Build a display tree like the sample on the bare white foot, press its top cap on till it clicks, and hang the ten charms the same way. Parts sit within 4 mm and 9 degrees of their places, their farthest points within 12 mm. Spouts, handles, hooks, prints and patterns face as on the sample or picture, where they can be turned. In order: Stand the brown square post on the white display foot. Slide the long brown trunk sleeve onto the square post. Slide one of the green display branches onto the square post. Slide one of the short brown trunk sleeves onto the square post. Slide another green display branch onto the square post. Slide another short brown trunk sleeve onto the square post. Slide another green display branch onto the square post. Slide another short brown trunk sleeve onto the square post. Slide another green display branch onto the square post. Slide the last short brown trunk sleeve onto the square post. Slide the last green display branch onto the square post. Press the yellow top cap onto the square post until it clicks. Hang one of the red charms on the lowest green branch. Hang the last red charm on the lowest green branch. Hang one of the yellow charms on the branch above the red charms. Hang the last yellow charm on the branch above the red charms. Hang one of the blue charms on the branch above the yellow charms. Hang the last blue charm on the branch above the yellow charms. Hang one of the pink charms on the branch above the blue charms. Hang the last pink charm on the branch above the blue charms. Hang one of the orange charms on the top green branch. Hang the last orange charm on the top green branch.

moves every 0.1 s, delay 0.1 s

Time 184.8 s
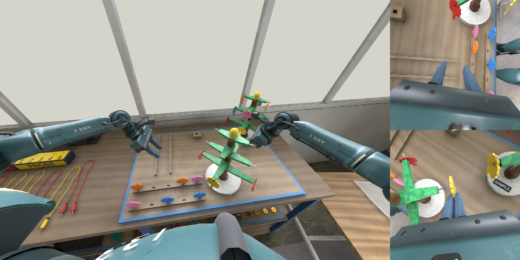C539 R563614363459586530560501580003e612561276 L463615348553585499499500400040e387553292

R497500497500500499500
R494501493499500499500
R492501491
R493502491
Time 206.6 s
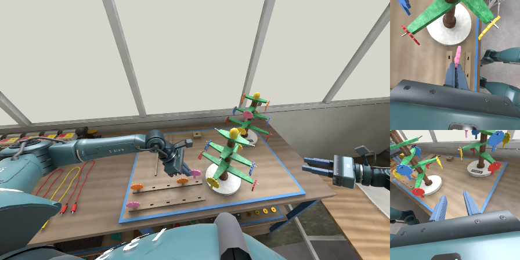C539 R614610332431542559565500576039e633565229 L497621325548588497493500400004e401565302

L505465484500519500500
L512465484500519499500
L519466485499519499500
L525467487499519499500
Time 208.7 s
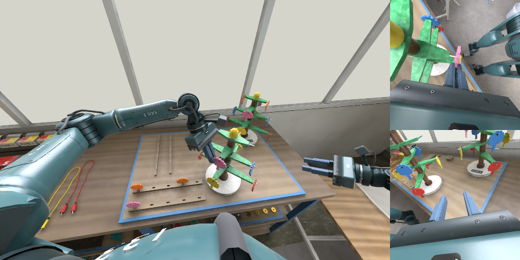C539 R614610332431543559565500576039e633565230 L520595321539587469438500421004e426556319

L504502505
hold
hold
hold
R493500496500499500500 L499500500500500500513
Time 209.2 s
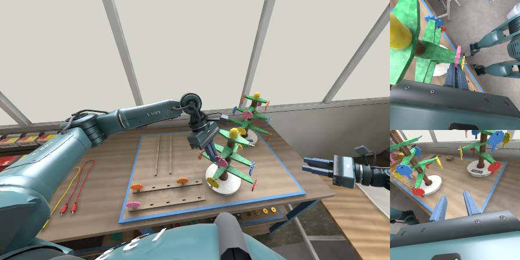C539 R614610332431542559565500576039e633565230 L521595323539587470438500421004e428556320

R484500491499497499500 L499499501
R472501485498494498500 L497494502
R463501480498492497500 L494487505
R454502476498491497500 L487480508500499500500
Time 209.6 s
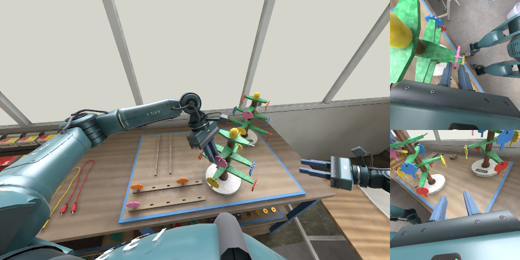C539 R608610329430544556562500578039e634563227 L521594324538587469438500421017e428556319

R450502473498491497500 L481477512501497500500
R447502473497490497500 L475483513501495501500
R447501474497490497500 L472490514501493502506
R448501475498490496500e502493500 L466495517502491504500
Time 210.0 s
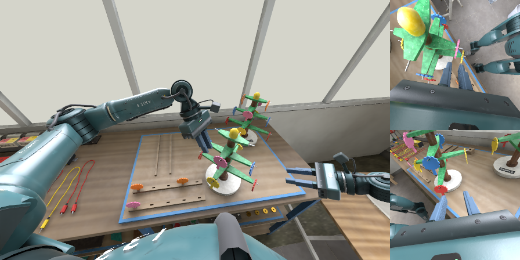C539 R588611318425549545551500586039e635559222 L514586328539588472441500419017e423552319

R448502475498490496497 L461496519503490504508
R448502477498490496500 L456496521503488505500
R447503478498490496496 L452496523502487505507
R447504480498491496500 L451496523502487505500
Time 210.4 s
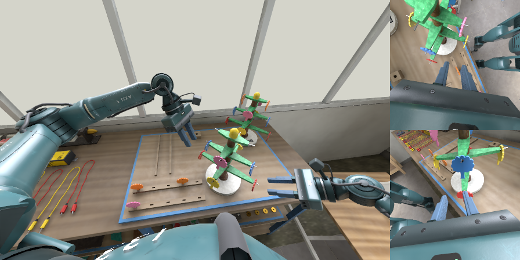C539 R566612308423555532539500592036e635558223 L498584336538591481454500411029e411549314

R446504481498491495497 L451497523502487505504e475490484
R446504484499492495500 L452497523501487505500e477490484
R446505486499492495497 L452497523501487505500
R446507489499493496500 L456497520501488505500
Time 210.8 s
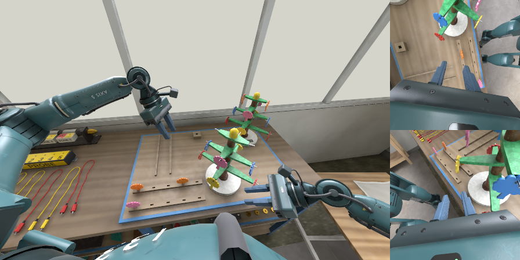C539 R544613300423560521527500596029e633564232 L478583345534593490471500404040e400545307

R445507492499494495497 L463497517501490505500
R445507495499494495500 L473498512501493503500
R445507497499495495500 L482498508500496502500
R446509500499495496500 L491499504500498501500
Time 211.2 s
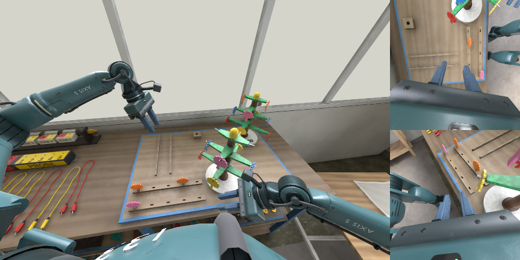C539 R520616296426566513517500599023e624575247 L462582353530595496485500401040e394543302

R446509501500495496495e457522540
R445509503500495497500e454518538
R445510504500495497500e451515535
R445510505500494498500
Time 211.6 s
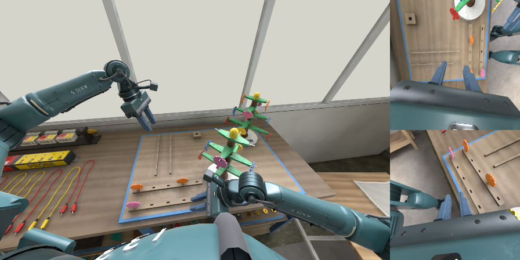C539 R497619297429570507509500600018e606585264 L460581354529596496487500401040e394543302

R445510505500494499500
R445510506500494500500
R445510507500493500497
R446510508500492500500
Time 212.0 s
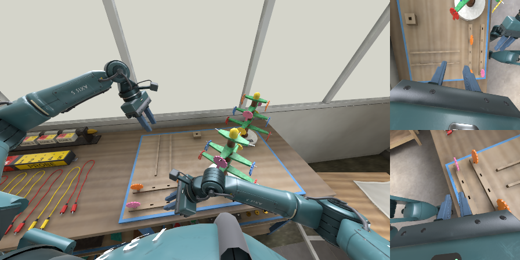C539 R474624299430571500501501600018e585590276 L460581354529596496487500401040e394543302

R447511509500493501500
R454511508500494501500
R463511506500495501500
R477512505500496501500
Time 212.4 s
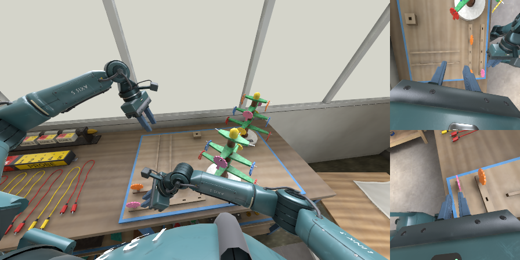C539 R453628302430571492490501600015e562589281 L460581354529596496487500401040e394543302

R488513503
R497509502
R499503500
hold
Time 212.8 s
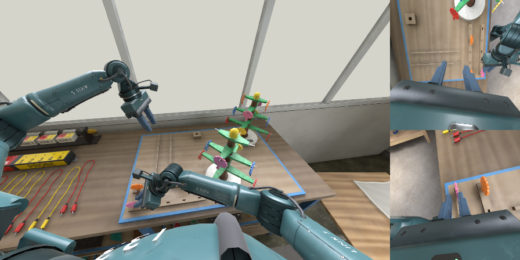C539 R446633303430571490486501599015e554590281 L460581354529596496487500401040e394543302

hold
hold
R499507502501501500500
R498513504
R498516503501501499500
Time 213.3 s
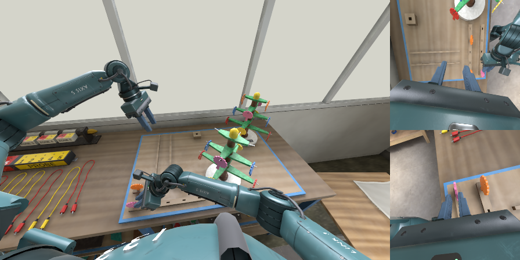C539 R446635304430571491487500599015e554590280 L460581354529596496487500401040e394543302

R499514501
R500508500
R500503500
hold
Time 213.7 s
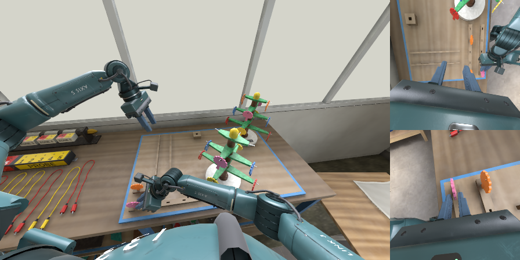C539 R445639304430571492488499599015e553591279 L460581354529596496487500401040e394543302

R500500500500500500484
hold
hold
hold
hold
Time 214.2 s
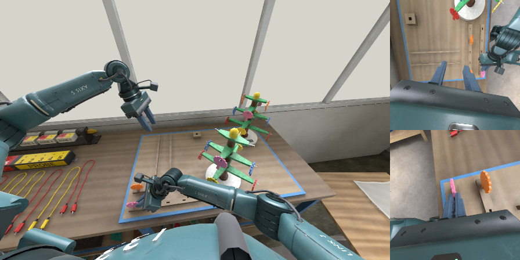C539 R445639304430571492488499599003e553591279 L460581354529596496487500401040e394543302

hold
R500492500
R501482501
R503472504500501500500
R507466508
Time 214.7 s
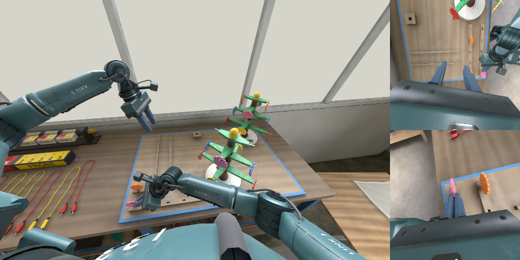C539 R445636304430571492488499599003e553590280 L460581354529596496487500401040e394543302

R516463516500503500500
R525463525500504499500
R531465531500505499500
R533466532499506499500
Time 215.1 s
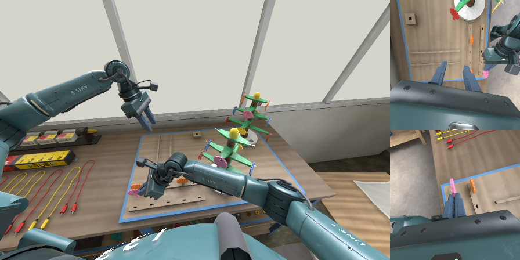C539 R452621311431572495492499600003e560584285 L460581354529596496487500401040e394543302

R533467532499506499500
R533466533500506499500
R534466533500506499500
R534466533500506499500
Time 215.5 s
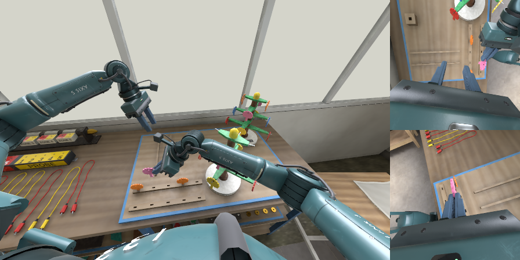C539 R465607324431573500501500600003e570577289 L460581354529596496487500401040e394543302

R535466532500506499500
R535466532500506499500
R535467532500506500500
R536468531500507501500
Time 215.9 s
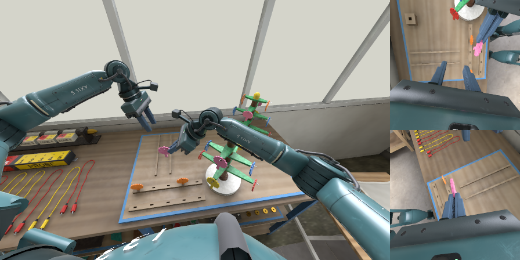C539 R480593337433574506509500600003e578568292 L460581354529596496487500401040e394543302

R540470529500508501500
R543472527500509501500
R546477525500510501500
R549482523500510500500
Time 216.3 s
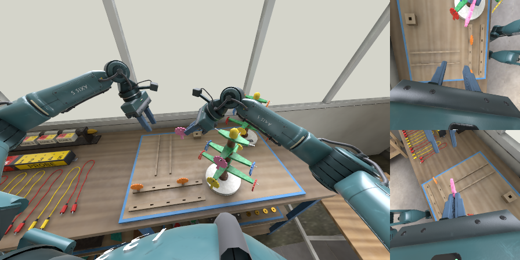C539 R496580350433573514520500598003e586561292 L460581354529596496487500401040e394543302

R553487520500511500500
R555492518500512500500e527500486
R556498514500512501500
R557503511500512500500
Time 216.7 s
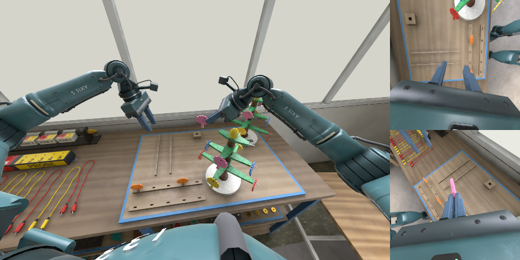C539 R518574358435572524536501593003e597559288 L460581354529596496487500401040e394543302

R556509508501512500500
R555516504501511500500
R552523500500510501500
R547527496500509501500
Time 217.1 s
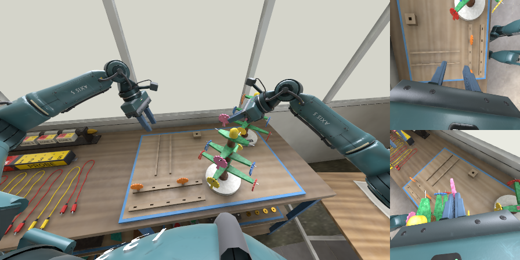C539 R541577362440572535551500586003e609561279 L460581354529596496487500401040e394543302

R537527493500507501500
R526524491501505500500
R512516489500503500500
R501510489500502500500
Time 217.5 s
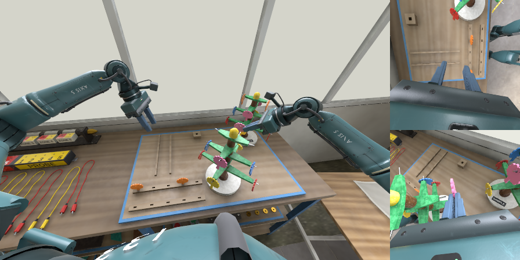C539 R557588359443571542560501580003e617566268 L460581354529596496487500401040e394543302

R497504492
hold
hold
hold
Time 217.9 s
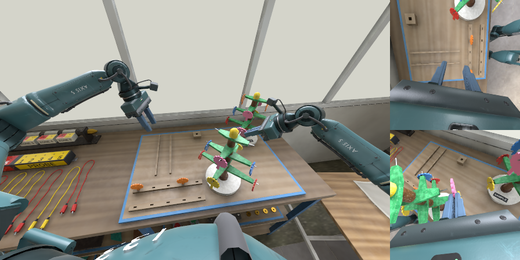C539 R558591356444570543561500579003e619567265 L460581354529596496487500401040e394543302

hold
R497501496500499500500
R494503492499498501500
R493504491
R493502491
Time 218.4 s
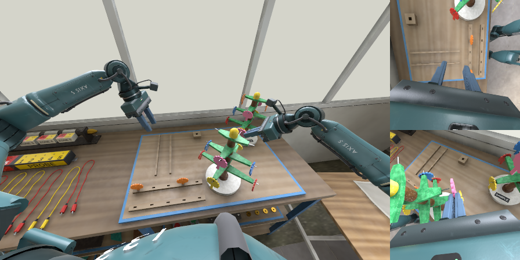C539 R556591355443570542560501580003e619568264 L460581354529596496487500401040e394543302

R494502491
R494503492
R496502495
hold
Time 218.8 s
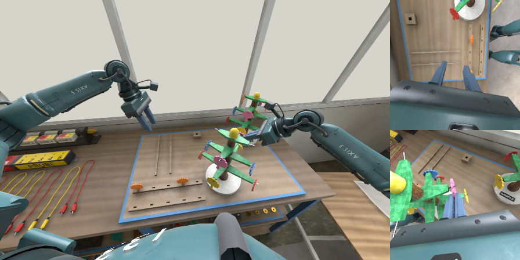C539 R554592351442570541560502580003e620568262 L460581354529596496487500401040e394543302

hold
hold
R500500501500500500513 L503507497500499499500
R501499500 L507514493500497496500
R505494497 L512525487499496493500
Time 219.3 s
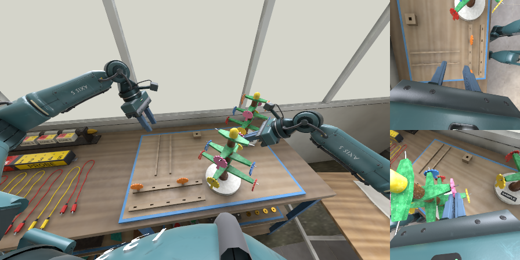C539 R553592351442570541560502580005e620568262 L461582353530595496488500401040e394543302

R510489492 L516533483499495490493
R519485487 L520541479499494488500
R527485484500499499500 L522544478500493487489
R533491484500498499500 L523545477500493486500
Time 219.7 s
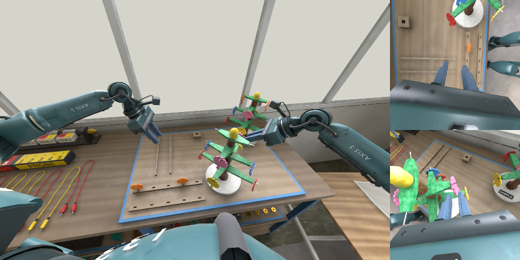C539 R558589348442570541560502580016e623566259 L467595346542591498495500400033e390549296

R535499486500497499509 L522545477500493486492
R542505485499496498500 L522545477501493486500e493512486
R548507483499495498512 L522544478501493486500
R553508480499495498500 L520541480501494488500
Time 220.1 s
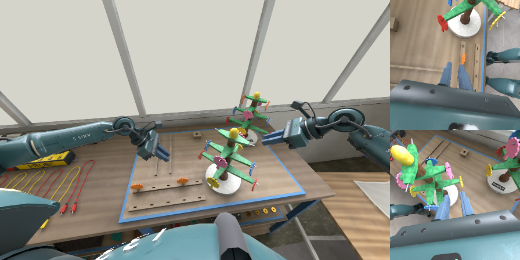C539 R573587341442572539557501582025e629563250 L476614336559581503505500400017e386555290

R554509480499495498507 L516537484501495490500
R554508481498495498500 L510529490501496493500
R553508481498495498500 L505520496
R550507482499496498500 L502510499
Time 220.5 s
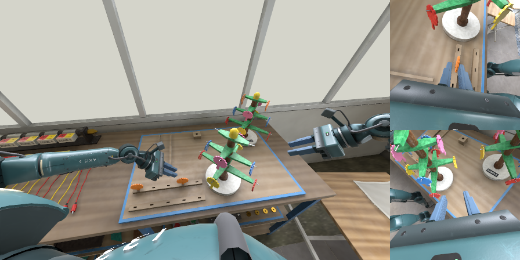C539 R595591333442574534551500586039e633560240 L483629329570571508512500401017e386562287

R544507484499496498500
R533505488
R521503492499498499500
R510502496
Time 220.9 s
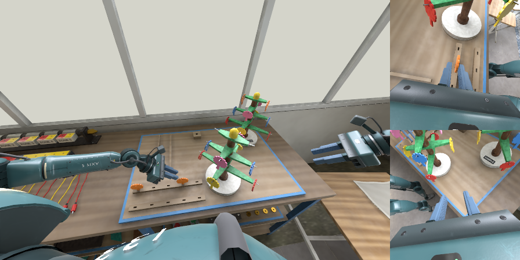C539 R613593327442575530546500589039e634558236 L483632329570571509513500401017e387563287

hold
hold
hold
L501505497
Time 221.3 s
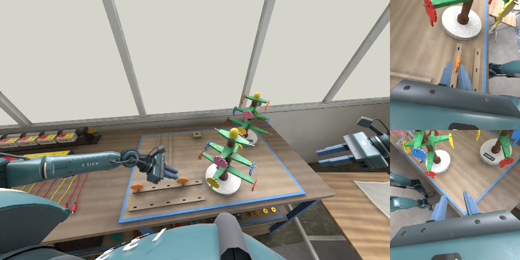C539 R616594326442576529545501589039e634558235 L483631329570571509513500401017e387563287

L503511494
L503518494500501499500
L502520496
L501518498
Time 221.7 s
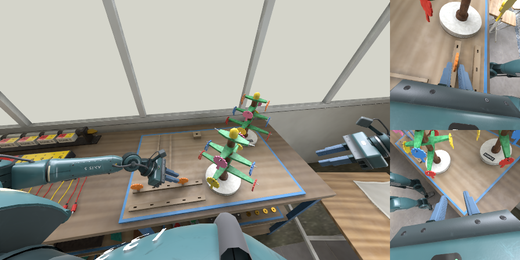C539 R616594326442576529545501589039e634558236 L484637327571570508512500401017e387565287

L500512499
L500506500
L500502500
hold
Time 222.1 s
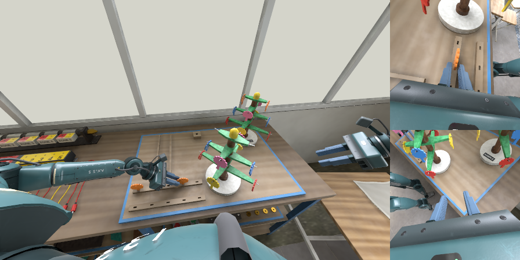C539 R616594326442576529545501589039e634558236 L485641327571570508512500401017e389568287

L500500500500500500484
hold
hold
hold
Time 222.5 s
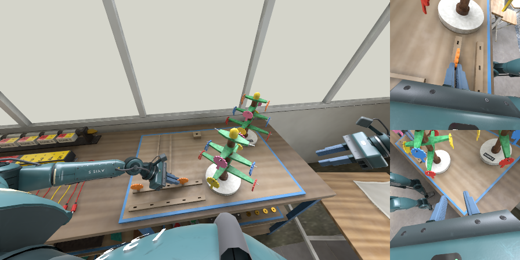C539 R616594326442576529545501589039e634558236 L484641327571570508512500401004e389568287

hold
hold
L500492500
L500483500
L501472502500498500500
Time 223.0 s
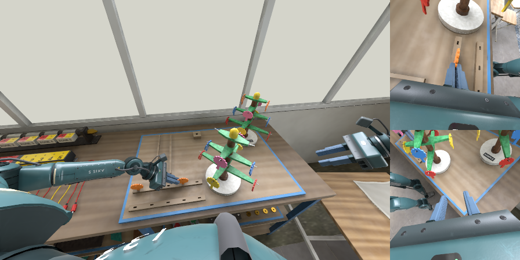C539 R616594326442576529545501589039e634558236 L485640327571570508512500401004e389567287

L503465505500496501500
L507457514500492501500
L511454521500488500500
L515453525500485500500
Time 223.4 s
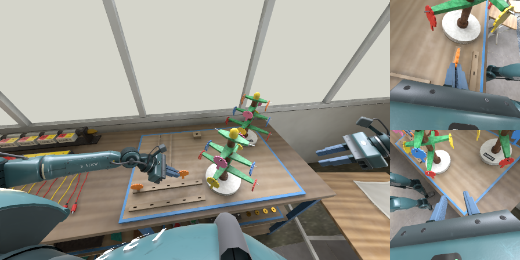C539 R616594326442576529545501589039e634558236 L486626329570571513518500402004e386562287

L518453526500483500500e509493516
L521453525500481500500
L523454522500480499500
L526458519500480499500
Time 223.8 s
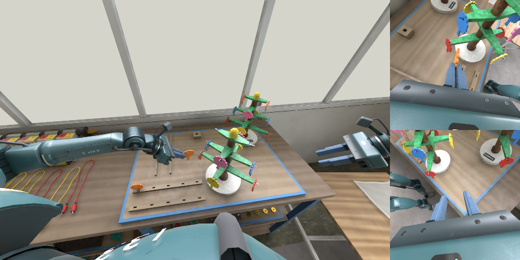C539 R616594326442576529545501589039e634558236 L493607340564571528540500408004e390559293

L528462515500480499500
L529465511499480499500
L529468508499481499500
L528473505500483500500
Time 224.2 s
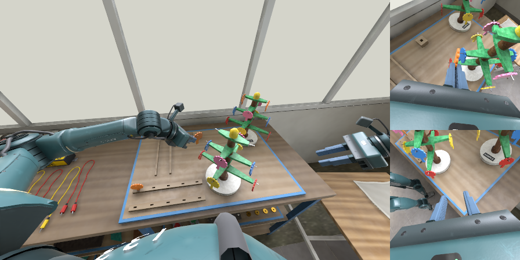C539 R616594326442576529545501589039e634558236 L504590346555571545564500423004e402561305

L525479501500486500500
L520487497500491500500
L515495495500495500500
L508500496
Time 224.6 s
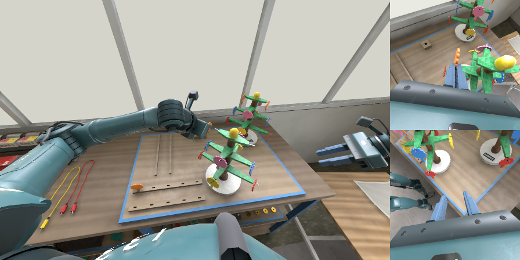C539 R616594326442576529545501589039e634558236 L515581347545571555578500437004e417561314

L503501498
hold
hold
hold
L505502496500501499500
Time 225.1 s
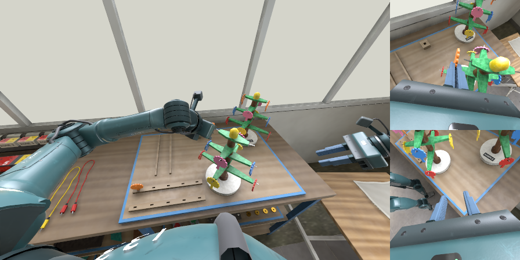C539 R616594326442576529545501589039e634558236 L517581346544571556579500438004e420561315

L509504493500502499500
L511504492
L510503493e508500503
L509502493e509500503
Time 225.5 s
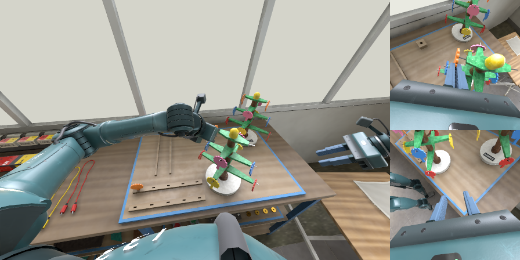C539 R616594326442576529545501589039e634558236 L520582344545570555577500437004e422562316

L508502493e508500503
L505502495
hold
L501500500
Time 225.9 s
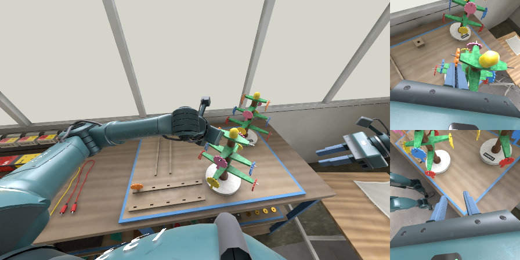C539 R616594326442576529545501589039e634558236 L523583341545570555578500437004e425562317

R500500500
L500500500500500500513
hold
hold
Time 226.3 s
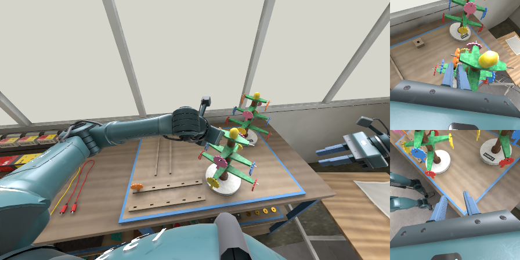C539 R616594326442576529545501589039e634558236 L523583341545570555578500437014e425562317

hold
L499499499
L496495496
L492490491499501501500
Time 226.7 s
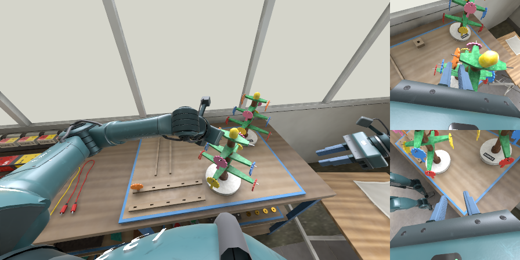C539 R616594326442576529545501589039e634558236 L523583341545570555578500437017e425562317

L484488486498502502500
L476490484497503503500
L466501486494505505500
L457513489491508508500
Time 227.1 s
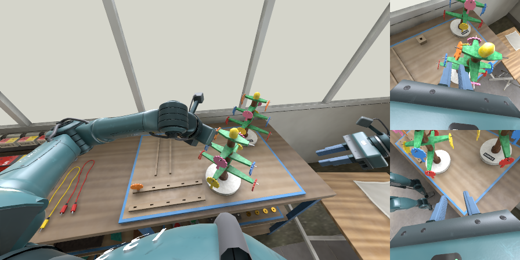C539 R616594326442576529545501589039e634558236 L515579336545573551575500434017e420559316

L451522491489510511500
L449525490489511512500
L449526490489511512500
L450525490490512513500
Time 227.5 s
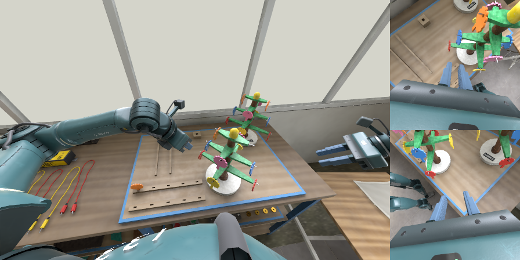C539 R616594326442576529545501589039e634558236 L495588331538586533565500424017e403557307

L451526490490512513500
L452526490491512513500
L453527490492513514500
L454527490492513514500
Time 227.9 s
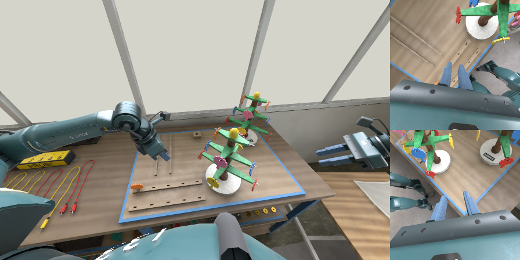C539 R616594326442576529545501589039e634558236 L474598327526595516552500414017e390554296

L455528491493513514500
L456529492494512515500e489495487
L457530493494512515500e493496491
L458531493495512515500
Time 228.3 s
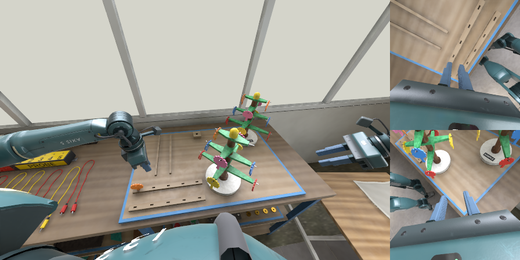C539 R616594326442576529545501589039e634558236 L456610324508600503535500406017e385552289

L459532493495511516500
L460532493496511516500
L465531494497510515500
L470529495498508514500
